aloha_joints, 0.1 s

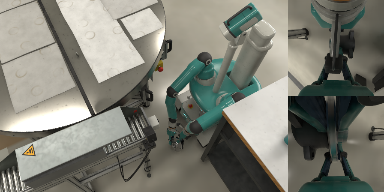R joints -1 111 68 -32 -24 -77, 481 77 57, 35 52 -78, 87 14 48, 8. L joints 6 91 110 20 -55 -109, 431 117 134, 48 3 -88, -87 -13 -48, 8. Torso joints 132. Camera 941 670 2212, -19 -45 -87, -88 46 -5
[0.096, 1.595, 1.928, 0.345, -0.967, -1.898, 0.08, -0.012, 1.938, 1.189, -0.556, -0.413, -1.346, 0.08, 0.132]

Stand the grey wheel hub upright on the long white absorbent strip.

[0.069, 1.534, 2.007, 0.374, -1.012, -1.871, 0.00, -0.042, 1.891, 1.240, -0.574, -0.423, -1.325, 0.00, 0.133]
